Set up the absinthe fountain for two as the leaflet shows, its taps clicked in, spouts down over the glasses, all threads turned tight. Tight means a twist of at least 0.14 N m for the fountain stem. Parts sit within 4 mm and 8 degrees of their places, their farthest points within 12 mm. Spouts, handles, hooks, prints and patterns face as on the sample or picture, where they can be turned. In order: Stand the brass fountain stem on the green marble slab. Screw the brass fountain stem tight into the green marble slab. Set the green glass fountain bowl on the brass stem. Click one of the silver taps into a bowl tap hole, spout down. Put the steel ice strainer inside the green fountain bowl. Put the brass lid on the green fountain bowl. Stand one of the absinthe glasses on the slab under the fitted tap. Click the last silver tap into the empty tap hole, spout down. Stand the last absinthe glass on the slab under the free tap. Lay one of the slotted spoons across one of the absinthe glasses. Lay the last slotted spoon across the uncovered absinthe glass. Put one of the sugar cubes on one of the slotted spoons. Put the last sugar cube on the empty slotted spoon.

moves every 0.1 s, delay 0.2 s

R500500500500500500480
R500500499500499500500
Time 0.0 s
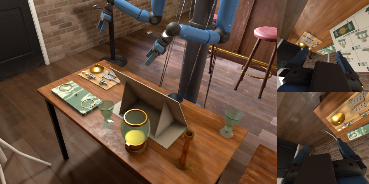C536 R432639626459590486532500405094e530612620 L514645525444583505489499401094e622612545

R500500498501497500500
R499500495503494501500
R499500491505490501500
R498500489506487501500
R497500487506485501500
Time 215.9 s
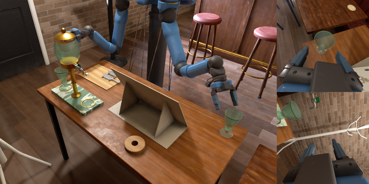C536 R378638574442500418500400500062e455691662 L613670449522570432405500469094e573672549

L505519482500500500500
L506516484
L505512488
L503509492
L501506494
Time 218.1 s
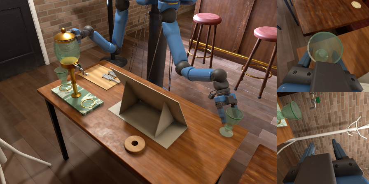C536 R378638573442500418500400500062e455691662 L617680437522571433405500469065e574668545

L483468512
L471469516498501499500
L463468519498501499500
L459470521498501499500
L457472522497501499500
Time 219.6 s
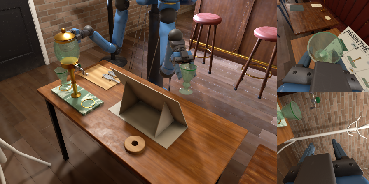C536 R378638573442500418500400500062e455691662 L559636468521557421403502476065e549675547

L452484525494504496500
L452485525494504496500
L453486525495504496500
L452487525495505496500
L452489526495505496500
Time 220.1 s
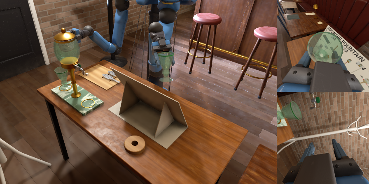C536 R378638573442500418500400500062e455691662 L534627482520546414402507481065e532676552

L452491526495505495500
L452493526496506495500
L452495526497507496500
L451498526499508496500
L451501526500508496500
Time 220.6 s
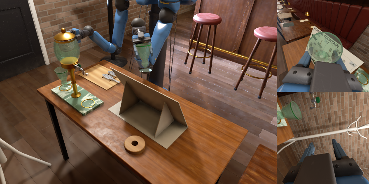C536 R378638574442500418500400500062e455691662 L507622496514538408401514491065e515677564

L451504525501509496500
L450507524502510496500
L450512524504511497500
L451517522506512498500
L453523519508513499500
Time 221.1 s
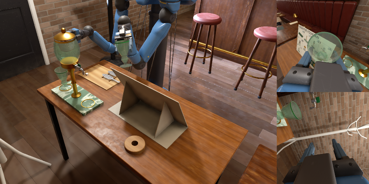C536 R378638574442500418500400500062e455691662 L479625510501539408403522508065e504677576

L455529515509514499500
L460535509510515500500
L467538502512515501500
L477539494512515501500
L484538488512515502500
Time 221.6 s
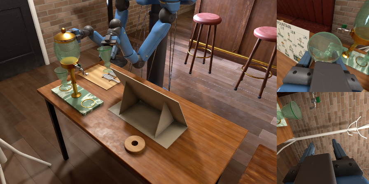C536 R378638574442500418500400500062e455691662 L455640518480554418409520536065e502678582

L490535483512515503500
L493530479512514503500
L492525477510511503500
L488519475508509503500
L479517470
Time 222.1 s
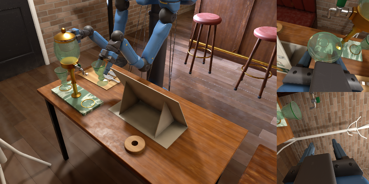C536 R378638574442500418500400500062e455691662 L446660510458569441421505562065e512681576

L473517466
L472516467500500500500
L476513471
L484509479
L492504487
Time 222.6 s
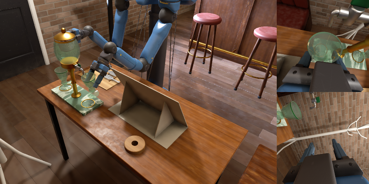C536 R378638574442500418500400500062e455691662 L433670494453571448425500567065e509676568

L498500493
hold
hold
hold
hold
hold
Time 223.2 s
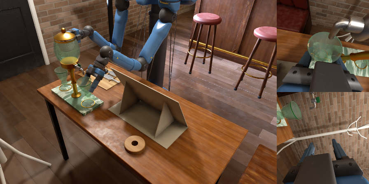C536 R378638573442500418500400500062e455691662 L430672489453571447425500567065e507674565

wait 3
L501498501499500501500
L501499501497500502500
L501500501495500503500
L502499501494501504500
L502499501493501505500
L502500501493500505500
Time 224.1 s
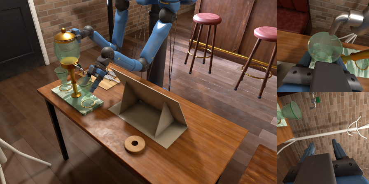C536 R378638573442500418500400500062e455691662 L430672489451567444425501567065e509675566

L501500501494500503500
L500499500496500502500
hold
hold
hold
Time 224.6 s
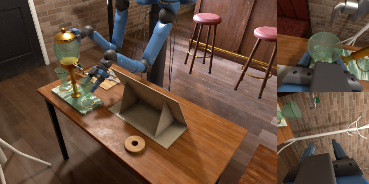C536 R378638574442500418500400500062e455691662 L430673489447557438426503567065e513680571

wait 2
L500501500501500500500
L499503498502500499500
L497505496503500497500
L496507495504500496500
L497506496503500497500
L498504497502500498500
